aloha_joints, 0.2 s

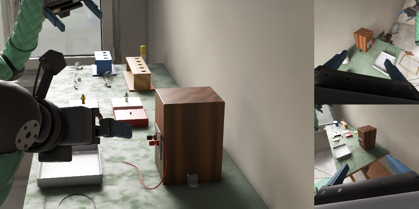R joints 18 54 29 125 -71 86 -28, 563 -447 263, 48 77 -41, 87 -45 18, 110. L joints 56 64 -15 135 -81 69 -2, 565 234 336, 50 -73 -46, -86 -46 -21, 110. Torso joints 460. Base. Camera 548 -1154 537, 16 94 -31, 99 -16 0
[0.972, 1.116, -0.261, 2.358, -1.407, 1.198, -0.039, 1.00, 0.318, 0.941, 0.505, 2.178, -1.234, 1.508, -0.496, 1.00, 0.460, 0.000, 0.000, 0.000]

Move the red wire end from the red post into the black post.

[0.969, 1.117, -0.260, 2.358, -1.408, 1.196, -0.040, 1.00, 0.352, 0.949, 0.446, 2.182, -1.221, 1.466, -0.461, 1.00, 0.461, 0.000, 0.000, 0.000]
